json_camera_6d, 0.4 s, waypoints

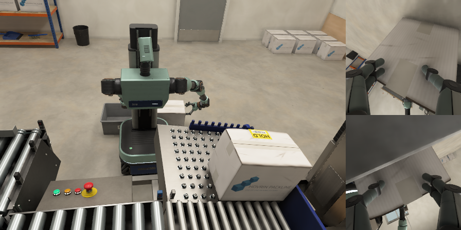R -243 -53 2304, 83 20 51, -8 -87 48, 79, tips 0 -48 145, 12 47 147, -12 48 146. L 133 -51 2340, -73 28 62, -6 88 -47, 79, tips 0 48 145, 12 -48 146, -12 -48 147. Camera 1613, 7 -78 -62
{"right": {"position": [-0.243, -0.053, 2.304], "rotation": [-0.546, 0.442, 0.712, -0.081, -0.874, 0.480], "gripper": 0.079, "thumb": [0.000, -0.048, 0.145], "index": [0.012, 0.047, 0.147], "middle": [-0.012, 0.048, 0.146]}, "left": {"position": [0.133, -0.051, 2.340], "rotation": [0.676, 0.383, 0.629, -0.062, 0.881, -0.470], "gripper": 0.079, "thumb": [0.000, 0.048, 0.145], "index": [0.012, -0.048, 0.146], "middle": [-0.012, -0.048, 0.147]}}

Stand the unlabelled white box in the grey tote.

{"right": {"position": [-0.223, -0.055, 2.302], "rotation": [-0.529, 0.440, 0.725, -0.071, -0.875, 0.480], "gripper": 0.080, "thumb": [0.000, -0.049, 0.145], "index": [0.012, 0.047, 0.146], "middle": [-0.012, 0.047, 0.147]}, "left": {"position": [0.118, -0.052, 2.340], "rotation": [0.656, 0.394, 0.644, -0.065, 0.880, -0.471], "gripper": 0.079, "thumb": [0.000, 0.048, 0.146], "index": [0.012, -0.047, 0.146], "middle": [-0.012, -0.047, 0.147]}}
